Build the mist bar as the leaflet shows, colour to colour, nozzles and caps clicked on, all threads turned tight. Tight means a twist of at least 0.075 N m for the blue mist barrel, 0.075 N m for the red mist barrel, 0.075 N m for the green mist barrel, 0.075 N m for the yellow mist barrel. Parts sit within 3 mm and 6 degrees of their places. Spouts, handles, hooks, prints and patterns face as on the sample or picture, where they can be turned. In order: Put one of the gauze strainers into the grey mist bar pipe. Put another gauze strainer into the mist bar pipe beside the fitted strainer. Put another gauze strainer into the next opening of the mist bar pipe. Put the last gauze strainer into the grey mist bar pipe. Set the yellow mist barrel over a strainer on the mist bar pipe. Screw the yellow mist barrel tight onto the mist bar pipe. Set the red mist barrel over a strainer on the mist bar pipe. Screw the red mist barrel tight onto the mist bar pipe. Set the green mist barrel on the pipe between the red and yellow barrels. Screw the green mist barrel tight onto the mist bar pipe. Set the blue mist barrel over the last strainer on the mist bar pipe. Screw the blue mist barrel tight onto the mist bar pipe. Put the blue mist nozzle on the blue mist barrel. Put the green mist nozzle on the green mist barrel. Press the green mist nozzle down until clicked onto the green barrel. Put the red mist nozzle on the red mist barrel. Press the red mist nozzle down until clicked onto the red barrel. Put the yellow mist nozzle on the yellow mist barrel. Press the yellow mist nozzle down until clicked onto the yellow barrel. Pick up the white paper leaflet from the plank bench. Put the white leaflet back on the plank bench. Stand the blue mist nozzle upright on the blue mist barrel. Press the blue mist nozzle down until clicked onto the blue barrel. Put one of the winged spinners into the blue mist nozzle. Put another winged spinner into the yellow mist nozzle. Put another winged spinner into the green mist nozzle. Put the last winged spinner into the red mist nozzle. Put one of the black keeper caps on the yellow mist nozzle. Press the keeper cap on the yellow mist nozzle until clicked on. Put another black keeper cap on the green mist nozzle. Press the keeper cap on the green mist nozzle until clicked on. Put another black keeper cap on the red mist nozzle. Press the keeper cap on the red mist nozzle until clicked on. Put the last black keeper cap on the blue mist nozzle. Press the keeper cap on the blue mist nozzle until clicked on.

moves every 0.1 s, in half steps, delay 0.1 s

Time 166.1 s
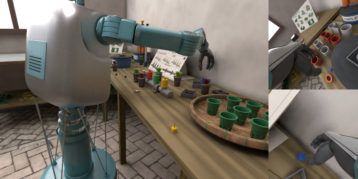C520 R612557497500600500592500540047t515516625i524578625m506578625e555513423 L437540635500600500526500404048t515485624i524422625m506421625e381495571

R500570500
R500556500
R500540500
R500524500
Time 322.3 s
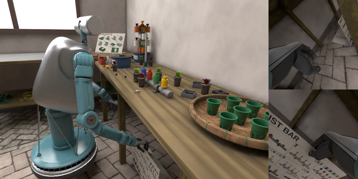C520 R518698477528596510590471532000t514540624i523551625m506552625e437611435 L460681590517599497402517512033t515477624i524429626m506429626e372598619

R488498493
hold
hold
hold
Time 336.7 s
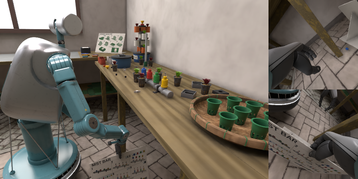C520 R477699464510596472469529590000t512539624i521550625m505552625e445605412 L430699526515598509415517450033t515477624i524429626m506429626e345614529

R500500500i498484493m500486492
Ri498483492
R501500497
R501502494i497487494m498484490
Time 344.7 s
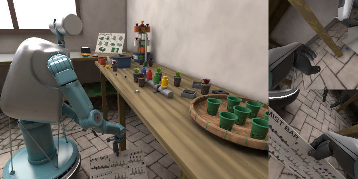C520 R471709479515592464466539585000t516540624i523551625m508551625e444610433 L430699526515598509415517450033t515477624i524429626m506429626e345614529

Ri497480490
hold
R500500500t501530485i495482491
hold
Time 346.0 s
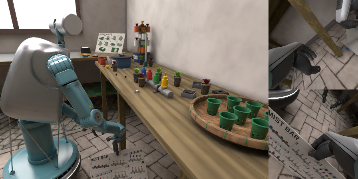C520 R471709481515592464465539585000t515539624i523551625m508551625e444610435 L430699526515598509415517450033t515477624i524429626m506429626e345614529

R495498510500498500500
R498498511
R498500511
R496500512
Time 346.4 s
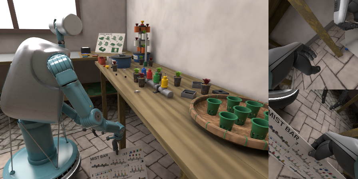C520 R470709484515592464464540585000t515539624i523551625m508551624e444610437 L430699526515598509415517450033t515477624i524429626m506429626e345614529

R496498512
R496498512
R495498510
R496498509
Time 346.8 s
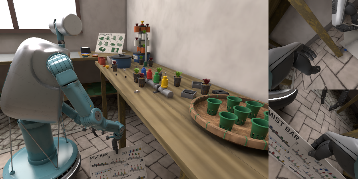C520 R469710486516592464464540585000t515539624i523551625m508551624e443610439 L430699526515598509415517450033t515477624i524429626m506429626e345614529

R496498509
R496498509
R496498509e509494506
R498498508e512494507
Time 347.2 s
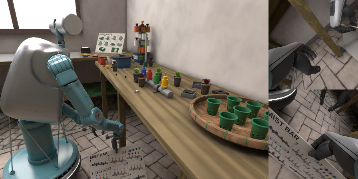C520 R468709488515592464464539585000t515539624i523551625m508551624e443610440 L430699526515598509415517450033t515477624i524429626m506429626e345614529

R499498506e506498506
R498500504e502500503
R499500503e501500502
Ri496483492
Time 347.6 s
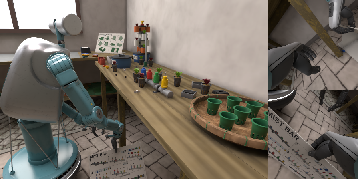C520 R468709489516592464464539585000t515539624i523551625m508551624e445609441 L430699526515598509415517450033t515477624i524429626m506429626e345614529

R500498500
hold
hold
hold
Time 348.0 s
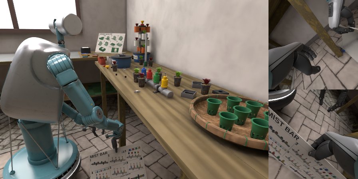C520 R468709489516592464464539585000t515539624i522551625m508551624e445609441 L430699526515598509415517450033t515477624i524429626m506429626e345614529

hold
hold
hold
hold
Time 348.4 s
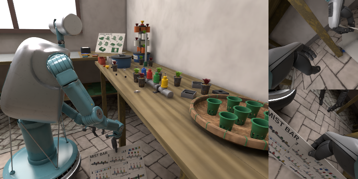C520 R468709489516592464464539585000t515539624i522551625m508551624e445609441 L430699526515598509415517450033t515477624i524429626m506429626e345614529

hold
hold
hold
hold
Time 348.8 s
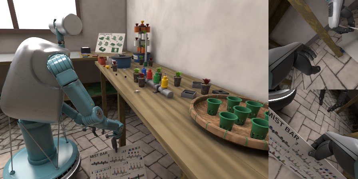C520 R468709489516592464464539585000t515539624i522551625m508551624e445609441 L430699526515598509415517450033t515477624i524429626m506429626e345614529

hold
hold
hold
hold
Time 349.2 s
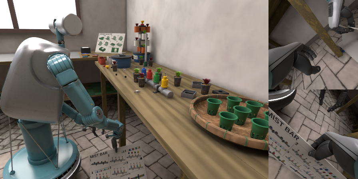C520 R468709489516592464464539585000t515539624i522551625m508551624e445609441 L430699526515598509415517450033t515477624i524429626m506429626e345614529

Rm497485491
hold
hold
hold
Rm498486492
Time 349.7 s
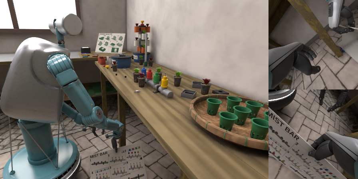C520 R468709489516592464464539585000t515539624i522551625m506551625e445609441 L430699526515598509415517450033t515477624i524429626m506429626e345614529

R499500503
R499500506
R497500507m497484490
R496500509
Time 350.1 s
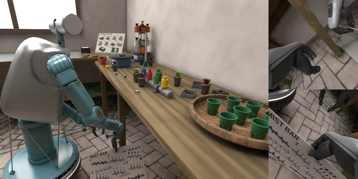C520 R467709490516592464464540585000t515539624i522551625m507551625e444609442 L430699526515598509415517450033t515477624i524429626m506429626e345614529

R495498510
R496498512m499486492
R496498509
R498498508m500487493
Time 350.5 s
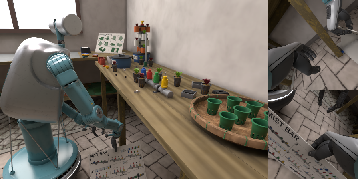C520 R467709492516592464464539585000t514539623i522551625m504551625e444609444 L430699526515598509415517450033t515477624i524429626m506429626e345614529

R497498507m501489494
R497498507
R495498503
R492500503
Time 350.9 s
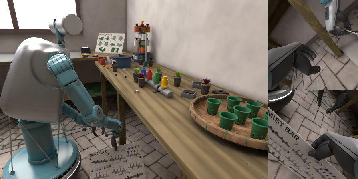C520 R466709493516592464464539585000t514540623i522551625m504551625e444609444 L430699526515598509415517450033t515477624i524429626m506429626e345614529

R490500499
R490500499t502529485m501488493
R490498499
R493498500m499485491
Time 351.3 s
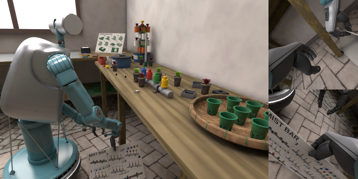C520 R464709493516592464464539585000t515540623i522551625m508551625e443609444 L430699526515598509415517450033t515477624i524429626m506429626e345614529

R497500502m496482489
Rm497483490
R502498506m499486492
R504498507
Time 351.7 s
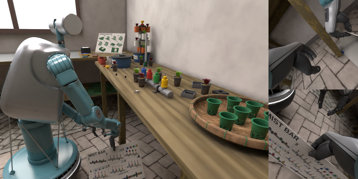C520 R463709494515592464464539585000t514539623i522551625m506551625e443610444 L430699526515598509415517450033t515477624i524429626m506429626e345614529

R507498507
R510498508m498485491
R508498509
R504500507
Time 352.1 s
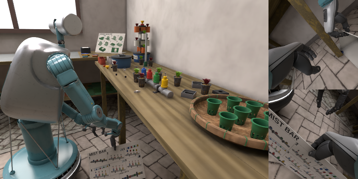C520 R465709495516592464464539585000t514539623i522551625m507551625e443609446 L430699526515598509415517450033t515477624i524429626m506429626e345614529

R503500505
hold
R503498501
hold
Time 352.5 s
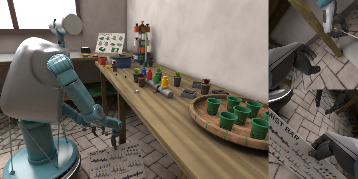C520 R465709496515592464464539585000t514539623i522551625m507551625e444609447 L430699526515598509415517450033t515477624i524429626m506429626e345614529

Rm498484490
hold
Rm498485491
Rm499487492
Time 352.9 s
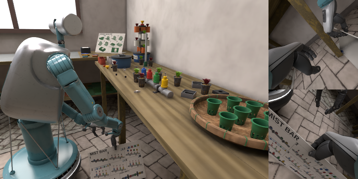C520 R465709496516592464464539585000t514539623i522551625m506551625e444609447 L430699526515598509415517450033t515477624i524429626m506429626e345614529

hold
Rm497484490
R499500498i497484492m496482488
R501498497
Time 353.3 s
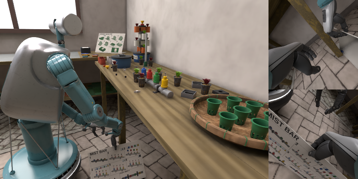C520 R465709496516592464464539585000t515539623i522551625m507551625e444609447 L430699526515598509415517450033t515477624i524429626m506429626e345614529

R501496494m498484490
R503494493i497483492m499486492
R503494493501500502500
R501494494
